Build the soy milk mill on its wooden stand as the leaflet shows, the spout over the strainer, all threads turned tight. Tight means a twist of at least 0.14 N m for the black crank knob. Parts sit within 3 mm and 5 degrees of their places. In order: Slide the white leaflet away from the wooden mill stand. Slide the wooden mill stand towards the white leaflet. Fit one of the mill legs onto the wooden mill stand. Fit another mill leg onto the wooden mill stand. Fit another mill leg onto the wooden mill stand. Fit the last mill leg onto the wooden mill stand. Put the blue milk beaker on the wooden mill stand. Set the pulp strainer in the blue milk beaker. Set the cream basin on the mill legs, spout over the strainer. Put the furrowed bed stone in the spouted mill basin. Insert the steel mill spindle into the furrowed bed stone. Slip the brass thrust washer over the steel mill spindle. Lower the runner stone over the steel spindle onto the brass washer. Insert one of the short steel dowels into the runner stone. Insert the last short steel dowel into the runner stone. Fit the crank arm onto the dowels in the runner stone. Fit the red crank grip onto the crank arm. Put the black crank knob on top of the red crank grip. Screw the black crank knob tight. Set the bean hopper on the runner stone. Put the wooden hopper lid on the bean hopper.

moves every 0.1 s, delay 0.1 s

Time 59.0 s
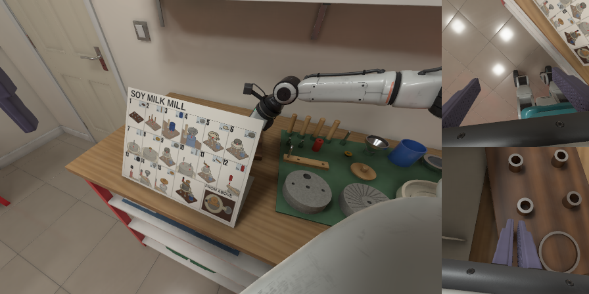C543 R513606376454585524547500588029e602530317 L427532285500600500586500550128e404479215 E470543

R495498531496521497507
R495500533496523497500
R495500533496524496507e463487518
R495500533496524496500
R495500533496524496507
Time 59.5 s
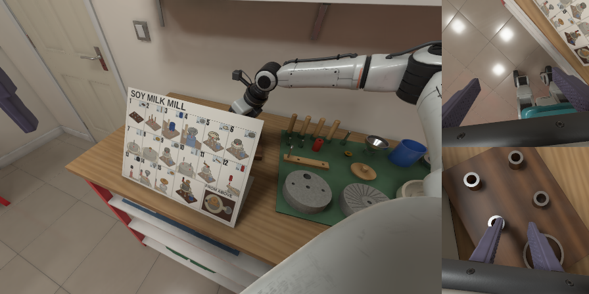C543 R510605392471590532578502563044e584525326 L427532285500600500586500550128e404479215 E470543

R496501531496523496500
R496500529496521497503
R496499523497517498500
R497499516498512498500
R499500509500506498500
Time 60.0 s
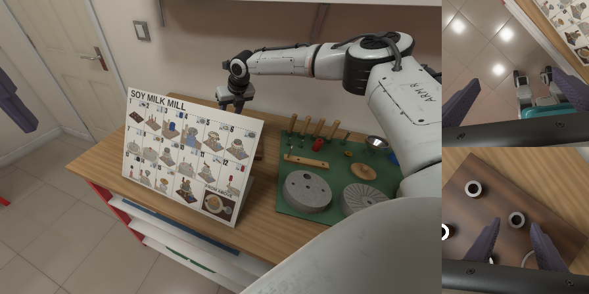C543 R508605407489594532596501529054e564526331 L427533285500600500586500550128e404479214 E470543

R500500504501502499500
hold
hold
R500506500
R499512500
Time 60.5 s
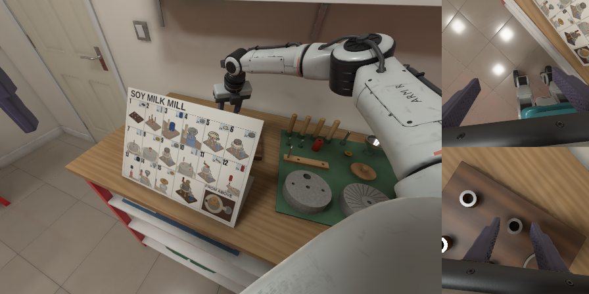C543 R507605409491594533597500526054e562527332 L427532285500600500586500550128e404479215 E470543

R499515500
R499514500
R500513500
R500512500
R500507501
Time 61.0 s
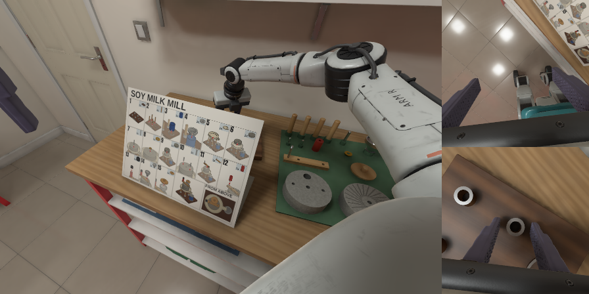C543 R507613409492594533597500526054e561531332 L427532285500600500586500550128e404479215 E470543

Re498499500
hold
R500500499500500500460
R500500500500500500460
R500500501500500500460
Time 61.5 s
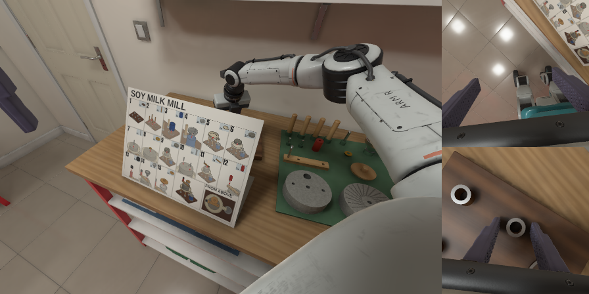C543 R507614409491594533597500526054e561530332 L427532285500600500586500550128e404479215 E470543

hold
R500500499500500500460
hold
hold
hold
R504500497500502500500
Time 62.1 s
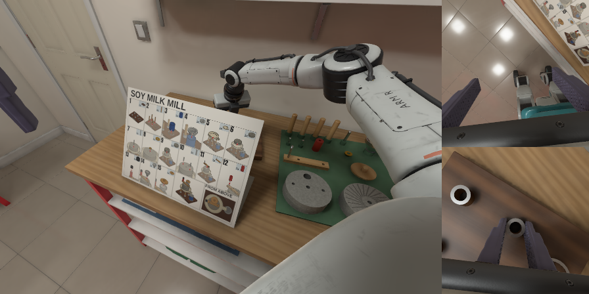C543 R507614409491594533597500526032e561530332 L427532285500600500586500550128e404479214 E470543

R508500494500503500500
R512500491499504500500
R515500489499504499500
R516500489499504499500
R517500489498503499500
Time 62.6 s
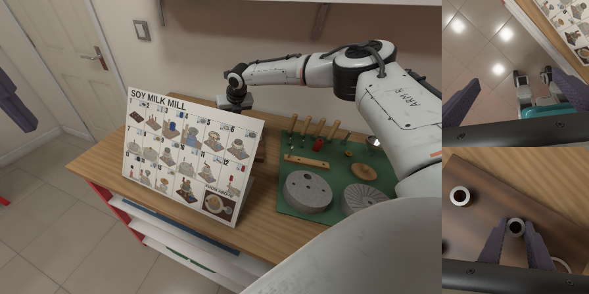C543 R511614406493593535598500520031e567528331 L427532285500600500586500550128e405479214 E470543

R517500489498504499500
R517500490499504499500
R517500490499504499500
R517500490499503499500
R518500490499504499500e515501497
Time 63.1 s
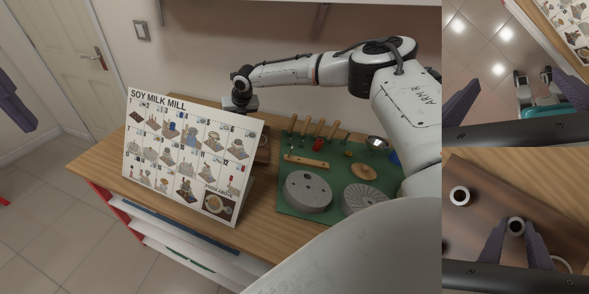C543 R516614402495593535599501514032e571527330 L427533285500600500586500550128e405479214 E470543

R517500490498504499500
R513500493
hold
hold
hold
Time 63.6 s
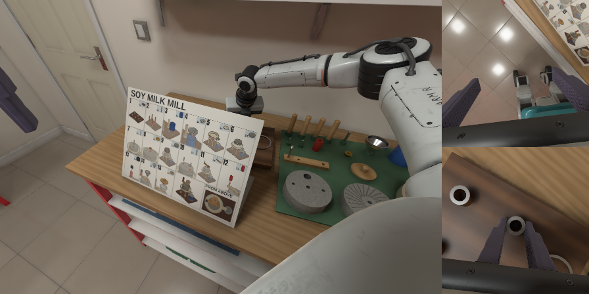C543 R519614400496594534599500510031e576527329 L427533285500600500586500550128e404479214 E470543

R503500499500500500519
R502500499
hold
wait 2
R500500500
hold
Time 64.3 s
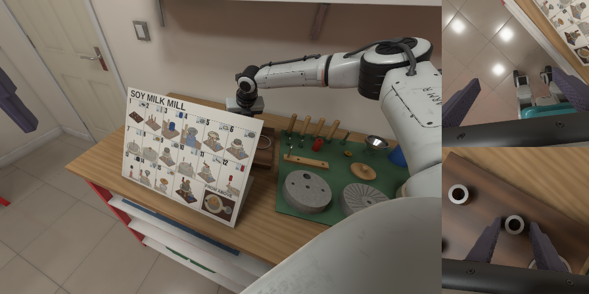C543 R520614400496594534600500510051e576527330 L427532285500600500586500550128e404479215 E470543

hold
hold
hold
R500487500
R502473500500501500500
R514468502502503500500
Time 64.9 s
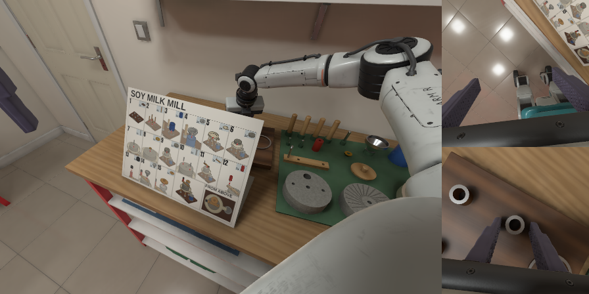C543 R520612400496594534599500510051e576527329 L427532285500600500586500550128e404479214 E470543

R528471503505504500494
R541474505507506500500
R547477506507508500490e535494483
R549479506507508500500e535501482
R549478507508508499488e535510481
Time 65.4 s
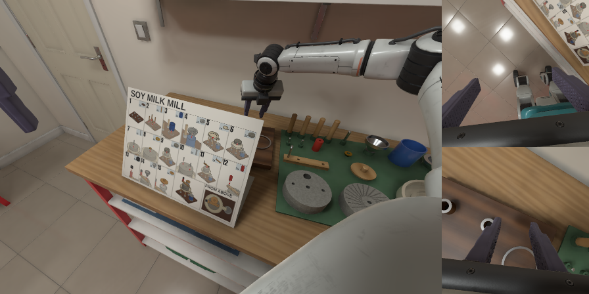C543 R536597402499590543600500501051e590522323 L427532285500600500586500550128e404479215 E470543

R550478507508508499500e532510480
R550479506508508499500e529507479
R549480506508508499500
R546483505507507498500
R536492504506506498500
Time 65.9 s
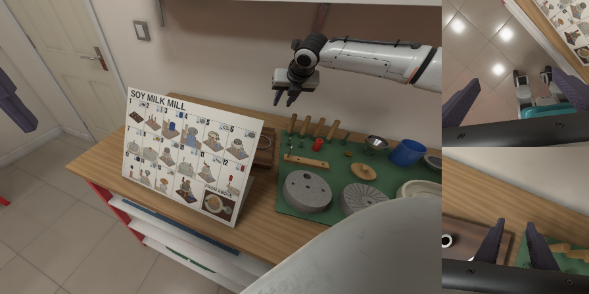C543 R566584406508582557599501485039e610528310 L427532285500600500586500550128e404479215 E470543

R525500503504504499500
R513502502502502499500
R504501501
hold
hold
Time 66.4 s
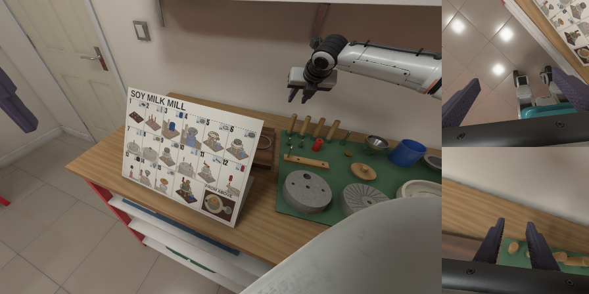C543 R575583407512579560598500480039e613530307 L427532285500600500586500550128e404479215 E470543

B500500499
B500500489
B500500472
R502501500 L501500501 B500500455
R503501500 L502500501 B500500446
B500500448
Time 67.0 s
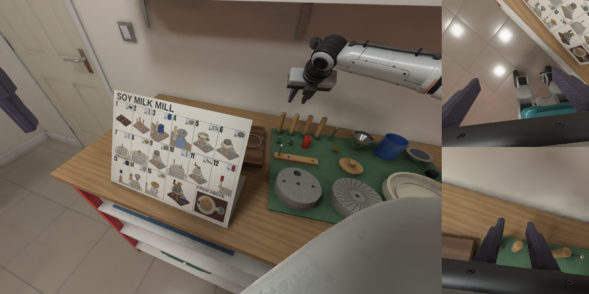C543 R575583407513579560598500480039e613530307 L427532285500600500586500550128e405479215 E470543

B500500460
B500500478
R498499500
R497499500 L498500499
hold
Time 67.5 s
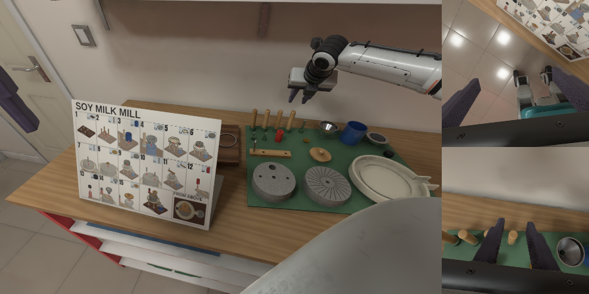C543 R575583407512579560598500480039e613530307 L427533285500600500586500550128e404479215 E470543

hold
hold
R502510500
R503519500
R504524500
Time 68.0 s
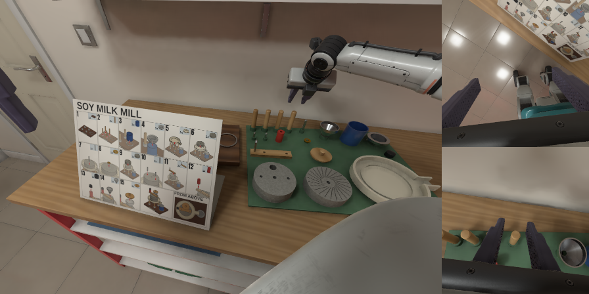C543 R575585407512579560598500480039e613531307 L427532285500600500586500550128e404479215 E470543

R504524501
R503522501
R501518500
R500516499
R499515500
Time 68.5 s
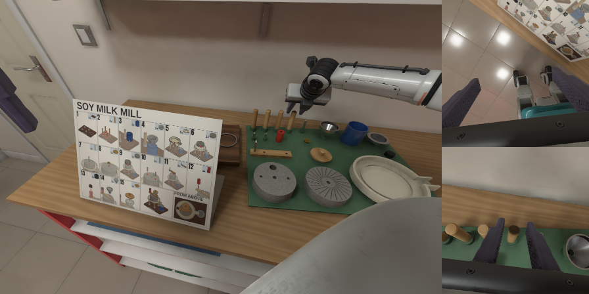C543 R576598407513579560598500480039e613533308 L427532285500600500586500550128e404479214 E470543

R500510500
R500503500
hold
R500499500500500500462
hold
R500500500
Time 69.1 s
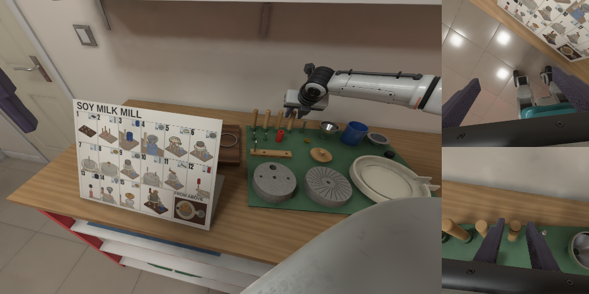C543 R576601407513579560598500480039e613533308 L427532285500600500586500550128e404479215 E470543

hold
hold
hold
hold
hold
R500487500
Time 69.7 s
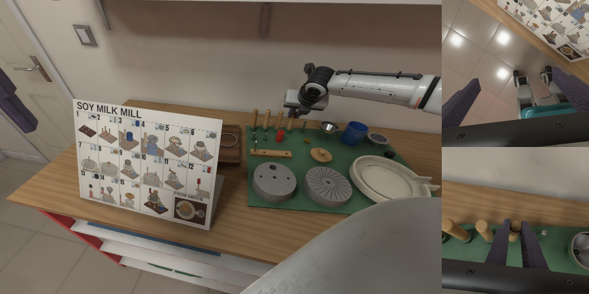C543 R576601407513579560598500480019e613533308 L427532285500600500586500550128e404479215 E470543

R500472500
R497458500500499500500
R494451500500498500500
R489449500500497500500e497489502
R482451500500496500500e493483505
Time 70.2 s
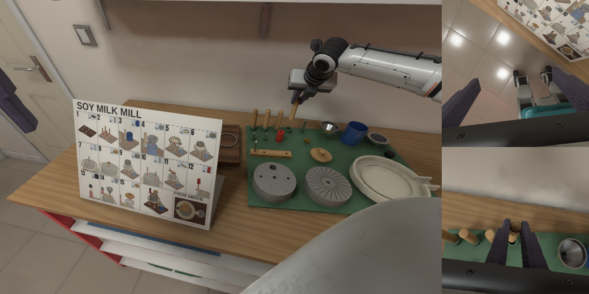C543 R574579407510579561599500483019e613530307 L427533285500600500586500550128e404479215 E470543

R473455500500495500500e489484509
R466461499500494499500e485484512
R457471499500492499500e481481514
R450479499500491500500
R447489498500490501500
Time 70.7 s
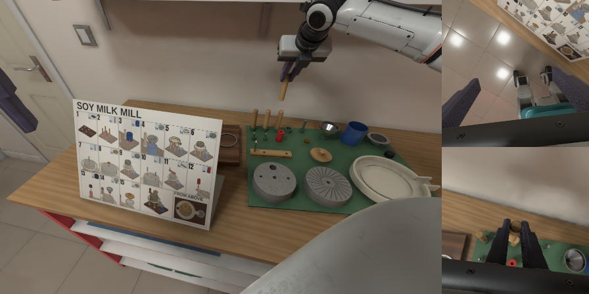C543 R553560406503579562600499496019e604521314 L427532285500600500586500550128e404479215 E470543

R446497498500490501500
R446503499500490500500
R446508499500490500500
R446511498501490501500e475494513
R447513498501490501500e474494512
